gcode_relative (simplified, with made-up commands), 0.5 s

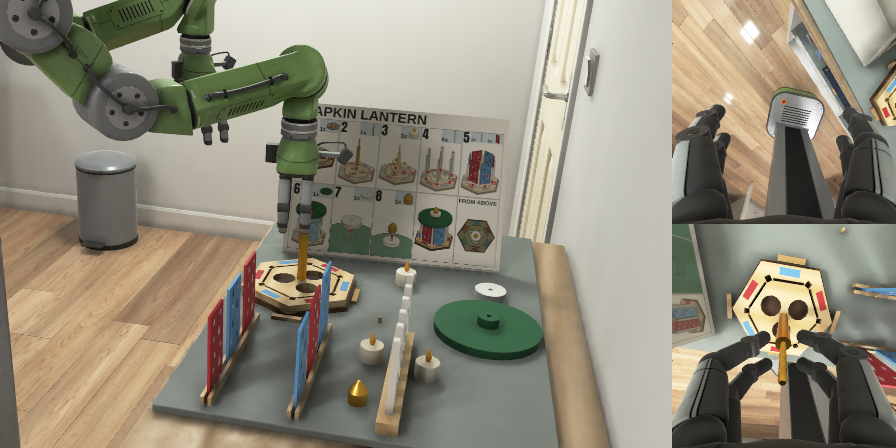R 397 -169 146, 0 0 -100, -49 -87 0, 28, tips 18 -22 147, 18 22 146, -18 23 146, -18 -22 147. L 345 171 221, 0 0 -100, 20 -98 0, 126, tips 18 74 147, 18 -74 147, -18 -74 147, -18 74 147. Base. Camera -198 -1298 657, 48 80 -37, 87 -49 7

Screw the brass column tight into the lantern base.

T1 G91 G1 X-0.7 Y-13.2 Z0.1 A0.2 B0.1 C43.8 S28.3
